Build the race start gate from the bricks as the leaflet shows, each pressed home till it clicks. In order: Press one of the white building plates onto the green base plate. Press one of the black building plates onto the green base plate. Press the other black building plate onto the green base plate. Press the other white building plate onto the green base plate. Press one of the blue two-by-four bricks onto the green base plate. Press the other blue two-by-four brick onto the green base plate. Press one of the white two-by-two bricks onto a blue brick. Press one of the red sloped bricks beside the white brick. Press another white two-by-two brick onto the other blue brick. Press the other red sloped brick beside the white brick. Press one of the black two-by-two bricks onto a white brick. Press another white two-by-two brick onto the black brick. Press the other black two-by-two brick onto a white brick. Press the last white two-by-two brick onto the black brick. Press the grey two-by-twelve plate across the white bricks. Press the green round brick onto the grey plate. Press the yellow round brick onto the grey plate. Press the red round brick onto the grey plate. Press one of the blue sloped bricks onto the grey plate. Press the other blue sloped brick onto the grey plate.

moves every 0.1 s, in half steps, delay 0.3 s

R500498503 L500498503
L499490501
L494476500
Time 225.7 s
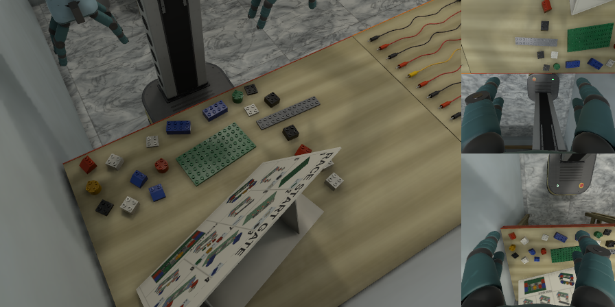C561 R427630387500600500588500548112t519434631i519566631m481566631r481434631e366591431 L528625408500600500412500452112t519566631i519434631m481434631r481566631e567573474

L490462499500502500500
L487454499
L487456499
L487466499500502500500
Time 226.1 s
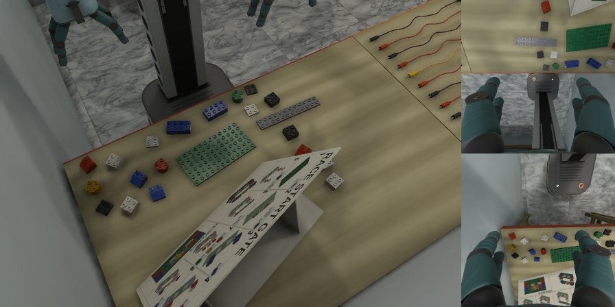C561 R427630387500600500588500548112t519434631i519566631m481566631r481434631e366591431 L528623408500600500412500452112t519566631i519434631m481434631r481566631e567572474

L492480501
L496490502
hold
hold
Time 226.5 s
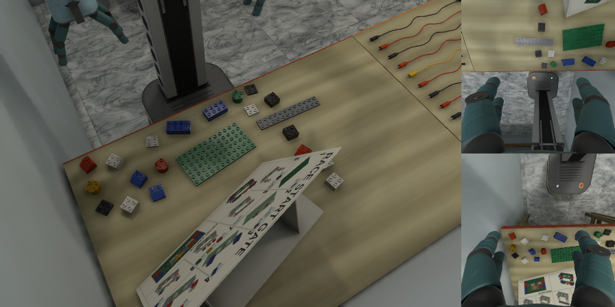C561 R427630387500600500588500548112t519434631i519566631m481566631r481434631e366591431 L525616407500600500412500453112t519566631i519434631m481434631r481566631e567570471

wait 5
L502498504
L500498506
hold
hold
hold
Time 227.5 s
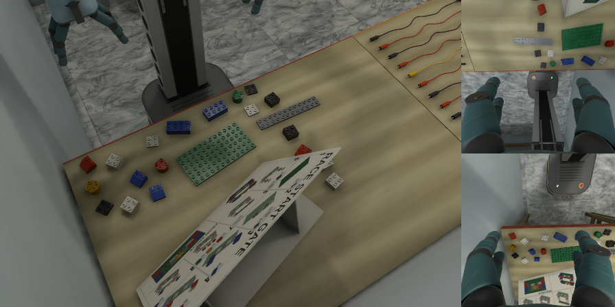C561 R427630387500600500588500548112t519434631i519566631m481566631r481434631e366591431 L525615407500600500411500454112t519566631i519434631m481434631r481566631e566569471

hold
B504502497
B512505492
L504500501 B520509486
B527513480
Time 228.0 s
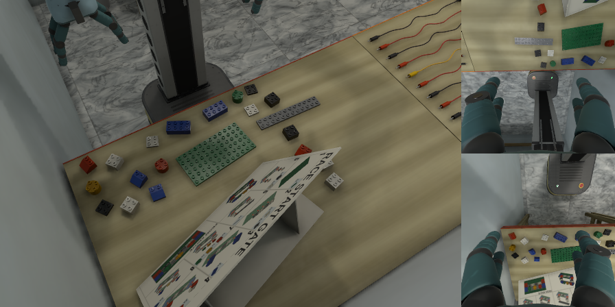C561 R427630387500600500588500548112t519434631i519566631m481566631r481434631e366591431 L525615407500600500411500454112t519566631i519434631m481434631r481566631e566569471

B534516475
B540518472
B545520468
B549521465
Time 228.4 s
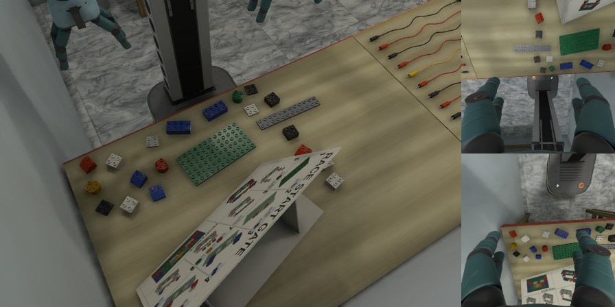C561 R429630382500600500590500543112t519434631i519566631m481566631r481434631e370591429 L529615398500600500409500458112t519566631i519434631m481434631r481566631e572569462

B553523462
B555524460
B557525459
B557525460
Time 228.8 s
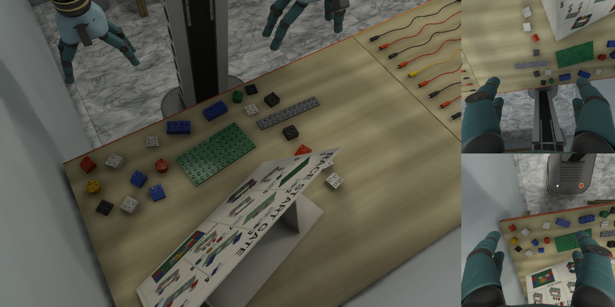C561 R435630371500600500594500534112t519434631i519566631m481566631r481434631e380591424 L535615377500600500406500467112t519566631i519434631m481434631r481566631e584569438

B556524461
B554523462
B551522463
B546520466
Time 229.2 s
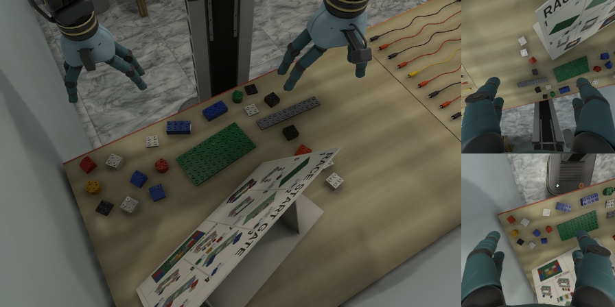C561 R440630358500600500597500522112t519434631i519566631m481566631r481434631e392591418 L541615351500600500402500479112t519566631i519434631m481434631r481566631e596569406

B541518470
B535516475
B529513480
B521510485
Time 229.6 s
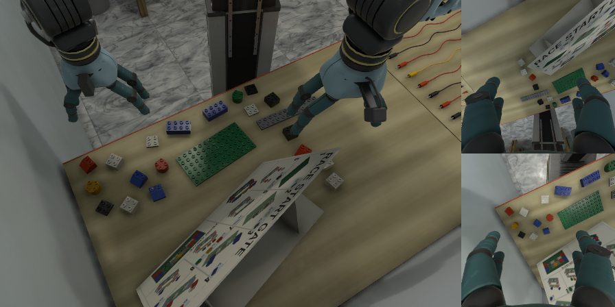C561 R443630345500600500599500512112t519434631i519566631m481566631r481434631e402591410 L542615328500600500401500490112t519566631i519434631m481434631r481566631e603569375

B514507490
B506503495
hold
hold
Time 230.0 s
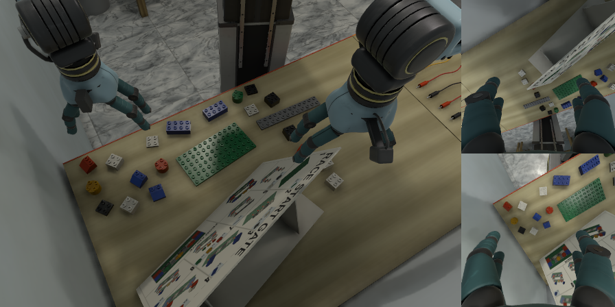C561 R444630339500600500600500506112t519434631i519566631m481566631r481434631e407591405 L542615316500600500400500496112t519566631i519434631m481434631r481566631e606569358

hold
hold
hold
hold
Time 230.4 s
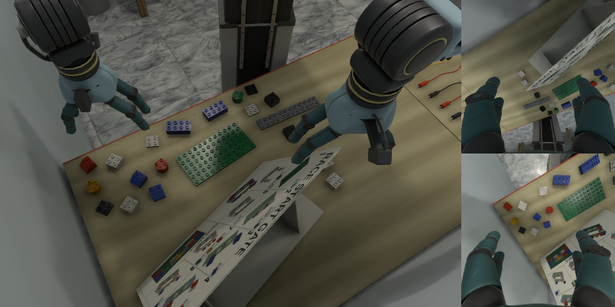C561 R444630339500600500600500506112t519434631i519566631m481566631r481434631e408591405 L542615316500600500400500496112t519566631i519434631m481434631r481566631e607569355

hold
hold
hold
R501502501 L501498501
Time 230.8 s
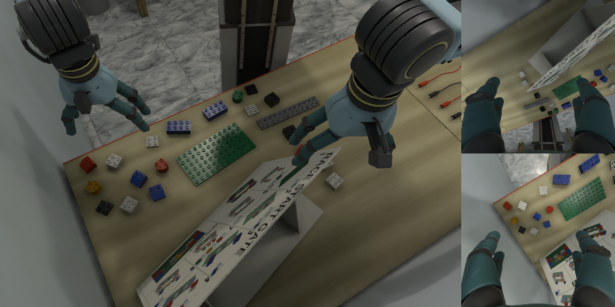C561 R444630338500600500600500506112t519434631i519566631m481566631r481434631e408591404 L542615315500600500400500496112t519566631i519434631m481434631r481566631e606569355

R501512501e500514497 L501498501e497506497
R501522501e500526497 Le498514496
R503532503e500536497 Le498522496
R502536504e500540497 Le497524495
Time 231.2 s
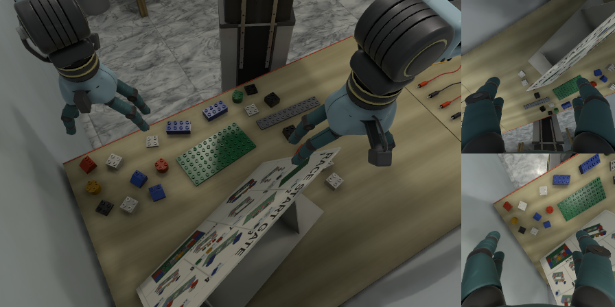C561 R444631339500600500600500506112t519434631i519566631m481566631r481434631e408591404 L542615315500600500400500496112t519566631i519434631m481434631r481566631e606569355

R502536504e501540499 Le497522495
R500534503e501536499 Le497520495
R501526501e501528496 L503500503e498516496
R501516501e500518497 Le497510497
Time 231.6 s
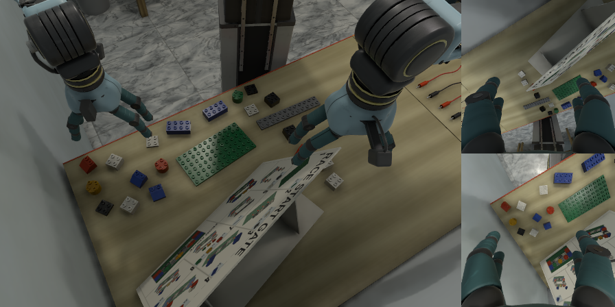C561 R444637339500600500600500506112t519434631i519566631m481566631r481434631e408596404 L542615315500600500400500496112t519566631i519434631m481434631r481566631e606572355

hold
hold
hold
R491514495499504501500t500507500i500493500m500493500r500507500e493490496
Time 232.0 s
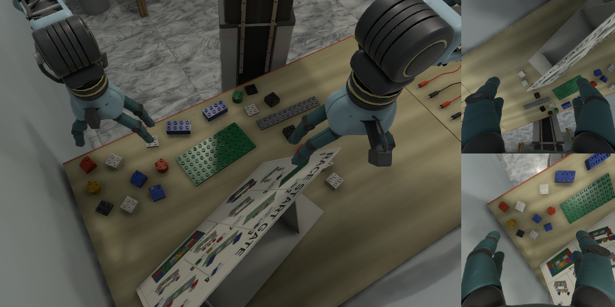C561 R444641339500600500600500506112t519434631i519566631m481566631r481434631e408602404 L542615315500600500400500496112t519566631i519434631m481434631r481566631e606576354

R479532484497512503500t500512500i500488500m500488500r500512500e487482494
R461560468494530510500t500511500i500489500m500489500r500511500 L501500501
R452578458488550516500t500511499i500489499m500489499r500511499
R448590454481566521500t500511500i500489500m500489500r500511500
R446592455476578521500t500511500i500489500m500489500r500511500
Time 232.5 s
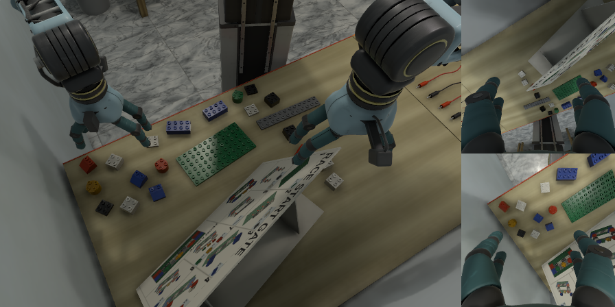C561 R442644337499600500600501503103t519441632i519560632m481560632r481440632e407600404 L542615315500600500400500496112t519566631i519434631m481434631r481566631e606576354

R449588458470582522500t500512500i500488500m500488500r500512500
R454584462467582522500t500512500i500489500m500489500r500511500
R461576466466576518500t500512500i500489500m500489500r500511500
R469570472465568515500t500505500i500490500m500490500r500510500
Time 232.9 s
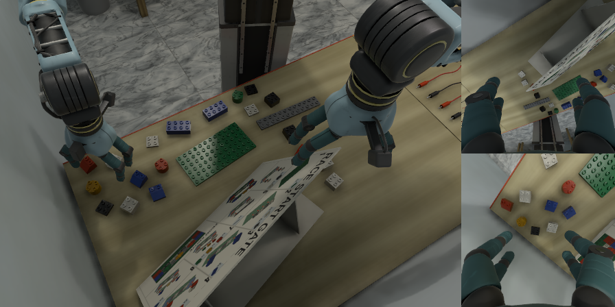C561 R432659329487599494594510466076t519455631i519547631m481547631r481453631e410605403 L542615315500600500400500496112t519566631i519434631m481434631r481566631e606576354

R475560477468556512500t500504500i500495500m500495500r500505500
R481552483475544510500
R488540489481530507500t500507499i500493499m500493499r500507499
R494530495489518504500t500501500i500499500m500499500r500501500
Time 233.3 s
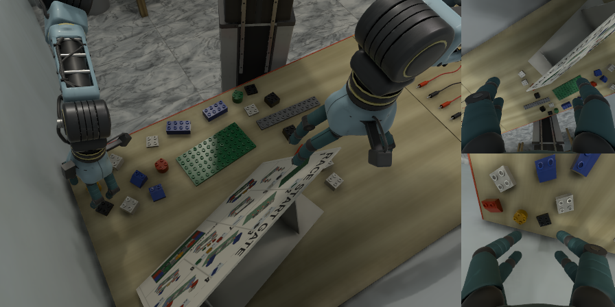C561 R424673322471595485566508426050t519468631i519534631m481534631r481466631e418613403 L542615315500600500400500496112t519566631i519434631m481434631r481566631e606576354

R499518501t500499500i500499500m500499500r500501500
R501508501
R503502503499500501500
hold
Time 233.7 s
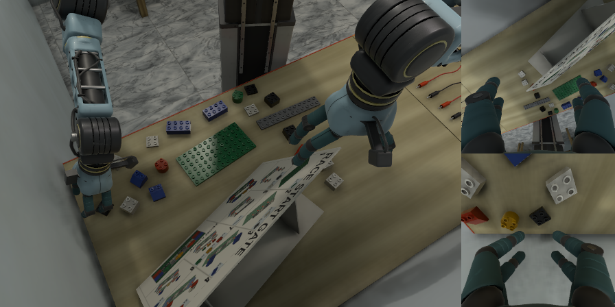C561 R421681319463591481548501412040t519473631i519529631m481529631r481471631e424617403 L542615315500600500400500496112t519566631i519434631m481434631r481566631e606576354

hold
hold
hold
hold
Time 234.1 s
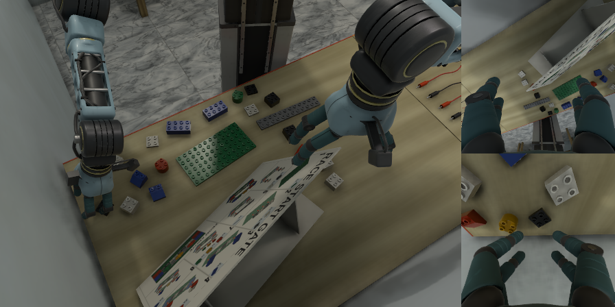C561 R421683319463591480548500412043t519470631i519530631m481530631r481470631e424617403 L542615315500600500400500496112t519566631i519434631m481434631r481566631e606576354

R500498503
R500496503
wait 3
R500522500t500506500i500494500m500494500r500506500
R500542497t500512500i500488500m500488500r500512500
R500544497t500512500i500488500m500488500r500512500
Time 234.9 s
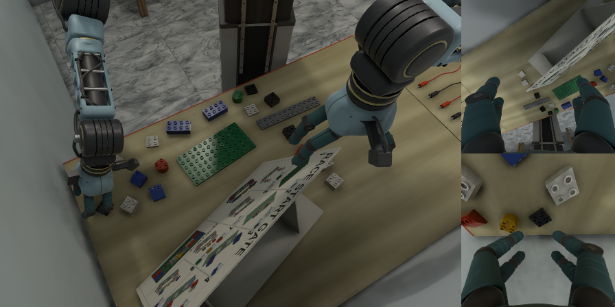C561 R421682319463591480548500412043t519470631i519530631m481530631r481470631e424617403 L542615315500600500400500496112t519566631i519434631m481434631r481566631e606576354

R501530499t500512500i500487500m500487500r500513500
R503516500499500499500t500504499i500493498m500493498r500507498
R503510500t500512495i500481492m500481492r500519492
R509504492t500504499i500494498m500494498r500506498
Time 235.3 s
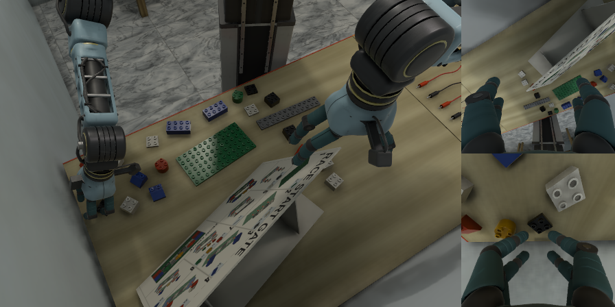C561 R420688319462591480547501412025t519480631i519521631m481521631r481479631e426618402 L542615315500600500400500496112t519566631i519434631m481434631r481566631e606576354

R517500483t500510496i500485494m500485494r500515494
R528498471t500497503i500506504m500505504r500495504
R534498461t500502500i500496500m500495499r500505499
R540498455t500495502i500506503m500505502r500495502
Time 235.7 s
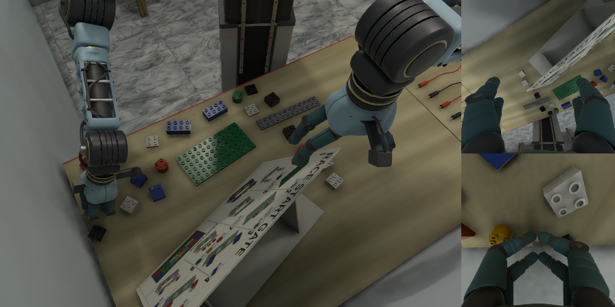C561 R421691318463591480547500412000t519491628i519506627m481507628r481493628e427619401 L542615315500600500400500496112t519566631i519434631m481434631r481566631e606576354

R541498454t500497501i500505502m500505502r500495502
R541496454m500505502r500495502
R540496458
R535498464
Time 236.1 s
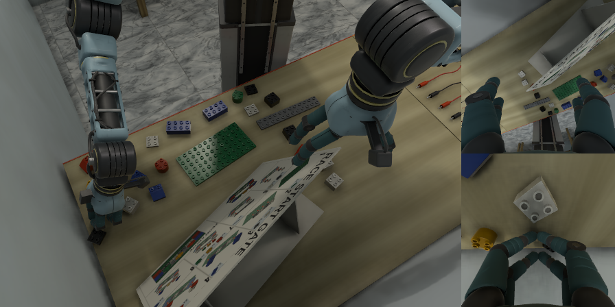C561 R426691311463591480547500412000t519491630i519506629m481507629r481493629e432620395 L542615315500600500400500496112t519566631i519434631m481434631r481566631e606576354

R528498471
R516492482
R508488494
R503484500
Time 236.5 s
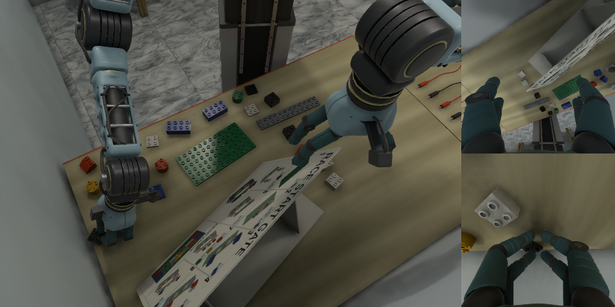C561 R433691303463591480547500412007t519488631i519511631m481512631r481488631e438621387 L542615315500600500400500496112t519566631i519434631m481434631r481566631e606576354

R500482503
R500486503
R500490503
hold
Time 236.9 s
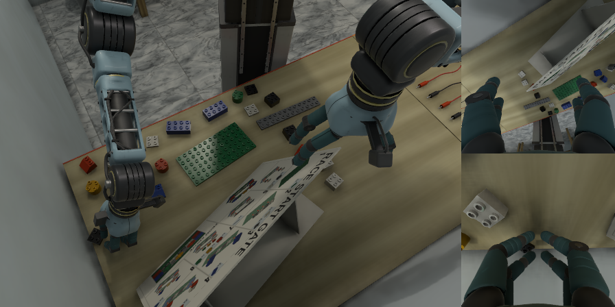C561 R435689301463591480547500412008t519488631i519511631m481512631r481488631e439620384 L542615315500600500400500496112t519566631i519434631m481434631r481566631e606576354

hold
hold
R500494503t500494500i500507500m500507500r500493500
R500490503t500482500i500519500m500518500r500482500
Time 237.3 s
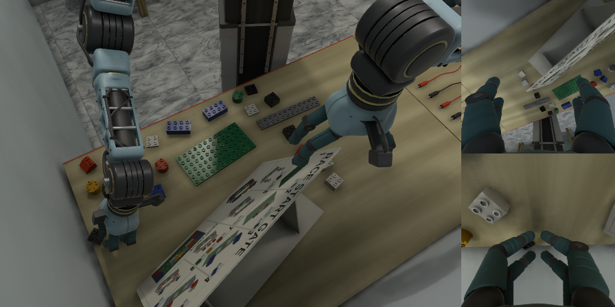C561 R435687301463591480547500412008t519488631i519511631m481512631r481488631e439620385 L542615315500600500400500496112t519566631i519434631m481434631r481566631e606576354

R501486501
R501482501i500512500
R501466501
R500452503
R499440501
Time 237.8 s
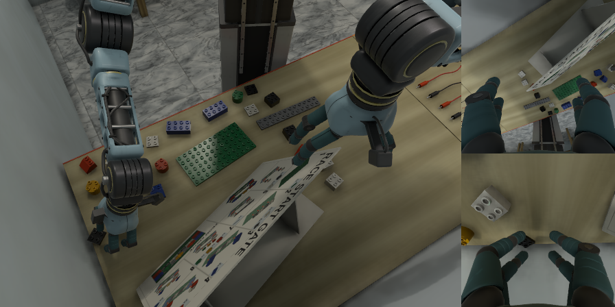C561 R435686301463591480547500412039t519472631i519527631m481527631r481473631e438620385 L542615315500600500400500496112t519566631i519434631m481434631r481566631e606576354

R500440503
R501454501
R500472500
R500486500
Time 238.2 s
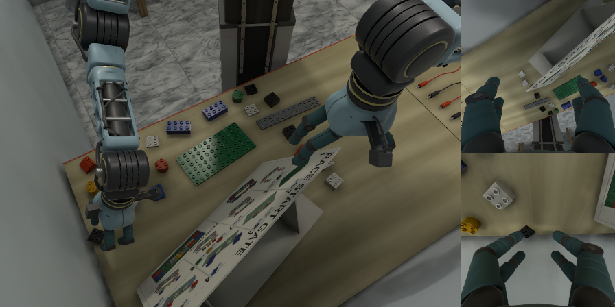C561 R435677301463591480547500412044t519470631i519529631m481530631r481470631e436620386 L542615315500600500400500496112t519566631i519434631m481434631r481566631e606576354

hold
hold
hold
Ri500501500
